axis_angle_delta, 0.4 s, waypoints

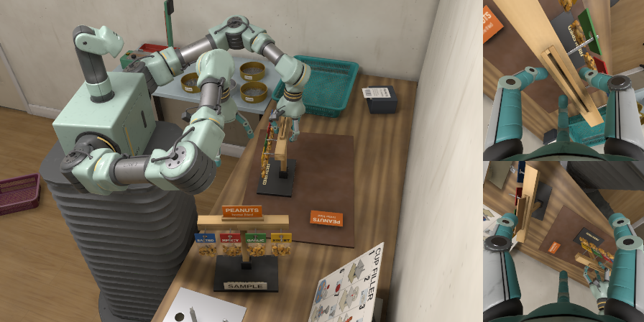R 380 -55 1183, 0 0 -100, 0 100 0, 142, tips 0 -82 147, 71 41 147, -71 41 147. L 539 233 1000, -10 1 -100, -100 3 10, 56, tips 0 36 147, 31 -18 147, -31 -19 147. Base. Camera 613 -949 1950, -15 72 -68, 99 15 -5

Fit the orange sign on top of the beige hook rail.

right position: 0.0 0.0 0.0
left position: 0.0 0.1 1.0; gripper: 5.4; thumb: 0.0 -0.1 0.0; index: -0.1 0.1 -0.1; middle: 0.0 0.1 -0.1
base: 0.0 0.0 0.0
